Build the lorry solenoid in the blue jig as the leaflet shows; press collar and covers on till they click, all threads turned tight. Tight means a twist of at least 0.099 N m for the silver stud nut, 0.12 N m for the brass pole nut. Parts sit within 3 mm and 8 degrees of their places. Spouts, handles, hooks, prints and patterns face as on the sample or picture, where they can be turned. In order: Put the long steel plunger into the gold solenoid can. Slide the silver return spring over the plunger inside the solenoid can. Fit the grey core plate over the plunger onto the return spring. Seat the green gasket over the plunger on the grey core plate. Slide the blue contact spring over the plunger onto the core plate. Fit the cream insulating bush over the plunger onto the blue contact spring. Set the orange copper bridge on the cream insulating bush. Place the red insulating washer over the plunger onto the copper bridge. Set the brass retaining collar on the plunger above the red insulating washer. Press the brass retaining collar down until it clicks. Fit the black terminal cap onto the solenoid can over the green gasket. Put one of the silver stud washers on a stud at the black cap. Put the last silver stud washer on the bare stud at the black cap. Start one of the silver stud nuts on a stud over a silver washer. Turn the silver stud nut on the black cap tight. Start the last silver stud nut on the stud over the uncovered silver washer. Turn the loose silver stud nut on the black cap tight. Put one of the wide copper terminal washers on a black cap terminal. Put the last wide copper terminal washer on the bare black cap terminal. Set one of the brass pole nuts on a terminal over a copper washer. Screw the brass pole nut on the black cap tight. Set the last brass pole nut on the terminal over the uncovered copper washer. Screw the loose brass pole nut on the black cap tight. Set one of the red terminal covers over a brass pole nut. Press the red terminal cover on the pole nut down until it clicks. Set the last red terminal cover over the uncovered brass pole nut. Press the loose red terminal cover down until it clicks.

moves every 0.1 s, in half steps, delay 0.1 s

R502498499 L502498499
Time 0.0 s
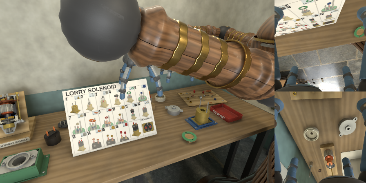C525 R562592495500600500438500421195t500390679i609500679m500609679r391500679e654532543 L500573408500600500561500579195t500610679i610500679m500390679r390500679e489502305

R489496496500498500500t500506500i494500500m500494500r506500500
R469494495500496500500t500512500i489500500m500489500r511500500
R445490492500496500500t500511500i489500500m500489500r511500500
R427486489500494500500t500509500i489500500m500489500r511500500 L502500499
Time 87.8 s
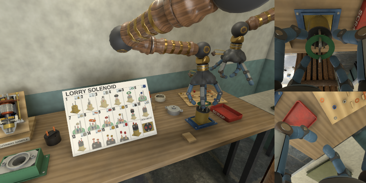C525 R640591477500600500594500535026t500477663i644500659m500522663r354500658e733475464 L589610435512597481543512590079t500550679i550500679m500451679r451500679e484522416

Lt500494500i495500500m500506500r506500500
L499498498t500494500i495500500m500506500r506500500
Lt500495500i495500500m500506500r506500500
Lt500499500i495500500m500501500r500500499
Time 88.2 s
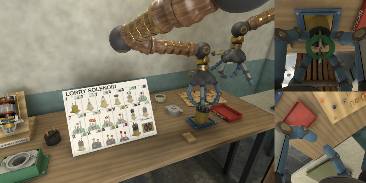C525 R640591477500600500594500535026t500477663i644500659m500522663r354500658e733475464 L589610435512597481543512590069t500544680i545500679m500455680r456500680e484522416

Lt500497499i497500499m500505498r505500498
Lt500494497i493500497m500510496r510500496
Lt500490497i488500496m500514495r514500496
Li488500495m500514495r515500495
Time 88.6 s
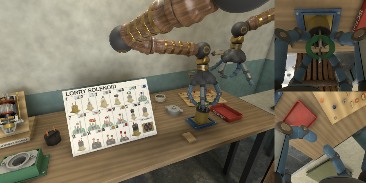C525 R640591477500600500594500535026t500477663i644500659m500522663r354500658e733475464 L589610435512597481542512590067t500543679i543500679m500456679r456500679e484522416

L499498498502500501500t500491497i488500496
L499498498505500504500
L499500496510500507500
L501500496514500508500
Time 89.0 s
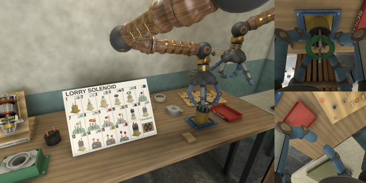C525 R640591477500600500594500535026t500477663i644500659m500522663r354500658e733475464 L589610435510598485542510590067t500543679i543500678m500456679r457500679e484521417

L501498496516500509500
L502496494516500511500
L502498494516500511500
L500500494512500510500
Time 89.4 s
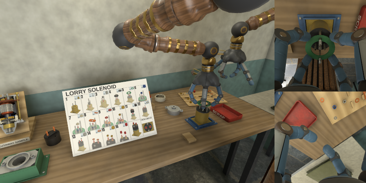C525 R640591477500600500594500535026t500477663i644500659m500522663r354500658e733475464 L589610435502600497542502591067t500543679i543500679m500456679r457500679e487519420

L499498496507500504500
L499498498m499514495r513499496
hold
hold
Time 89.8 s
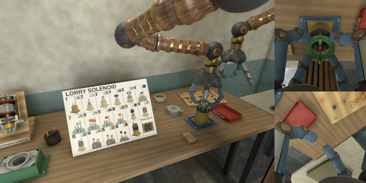C525 R640591477500600500594500535026t500477663i644500659m500522663r354500658e733475464 L589610435500600500541500591067t500543679i543500678m500456679r457500679e488518421

L499502498
L501506498
L501510496
L499510496
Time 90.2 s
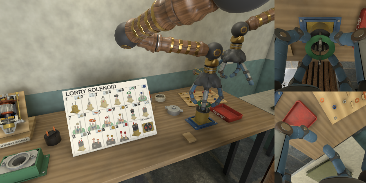C525 R640591477500600500594500535026t500477663i644500659m500522663r354500658e733475464 L589612435500600500541500591067t500543679i543500678m500456679r457500679e489519421

L499510498
L499510498
L499510498
L499510498i489499496m498514496
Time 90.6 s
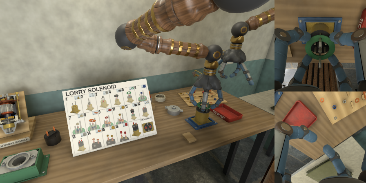C525 R640591477500600500594500535026t500477663i644500659m500522663r354500658e733475464 L589614434500600500542500591067t500543679i543500678m500456679r457500679e489520421

L499510498
L499510498
L499510498
L499510498
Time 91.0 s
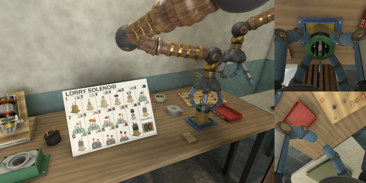C525 R640591477500600500594500535026t500477663i644500659m500522663r354500658e733475464 L589617435500600500542500591067t500543679i543500678m499456679r456500679e489522420

L499510498
L499510498
L499508498
L499504498
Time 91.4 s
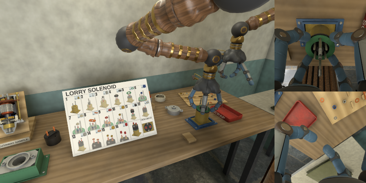C525 R640591477500600500594500535026t500477663i644500659m500522663r354500658e733475464 L589619435500600500542500591067t500542679i543500678m499456679r456500679e490523420

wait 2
Lt500495498i494500498m500508497r508499498
Lt500499500i499500500m500501500r501500500
Lt500501500i501500500m500499500r499500500
Lt500502500i502500500m500498500r498500500
Lt500502500i502500500m500498500r498500500
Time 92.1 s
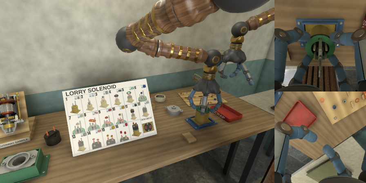C525 R640591477500600500594500535026t500477663i644500659m500522663r354500658e733475464 L589619435500600500541500591070t500544679i544500679m499454680r454500679e489523420

Lt500502500i503500500m500498500r498500500
Lt500507500i508500500m500493500r493500500
Lt500507500i507500500r494500499
hold
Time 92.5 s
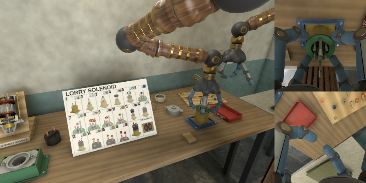C525 R640591477500600500594500535026t500477663i644500659m500522663r354500658e733475464 L589619434500600500542500591082t500551679i551500679m499449680r449500679e490523420

Lm501498499
Lr499500500
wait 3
L499492498
L499476498
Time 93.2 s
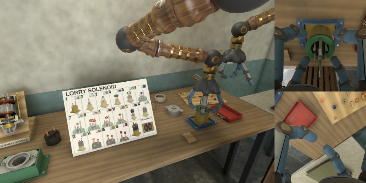C525 R640591477500600500594500535026t500477663i644500659m500522663r354500658e733475464 L589619435500600500542500591085t500552679i553500679m500447679r447500679e489523420

L499456498
L499434496
L495414496
L485398494
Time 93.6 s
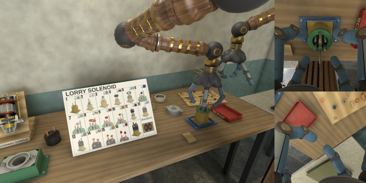C525 R640591477500600500594500535026t500477663i644500659m500522663r354500658e733475464 L589605434500600500542500591085t500552679i553500679m500447679r447500679e487515421

L462400489499502502500e458444486
L426418483499506502500
L398438477500506500500
L385454473498506499500
